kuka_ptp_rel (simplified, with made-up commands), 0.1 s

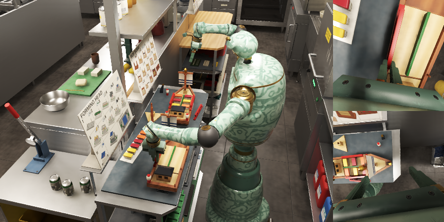R joints 146 77 -126 113 132 -104 55, 428 -400 1178, 25 4 -97, 18 -98 0, 110. L joints 95 72 -104 93 122 -87 -45, 443 429 976, -1 -13 -99, -100 0 1, 9. Torso joints 383. Base. Camera 67 1542 2081, 22 -79 -57, -97 -26 -2

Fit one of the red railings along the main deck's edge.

L: PTP_REL {A1 0.01, A2 -0.03, A3 -0.01, A4 0.00, A5 -0.02, A6 -0.03, A7 0.06}
L: GRIP(45.0)
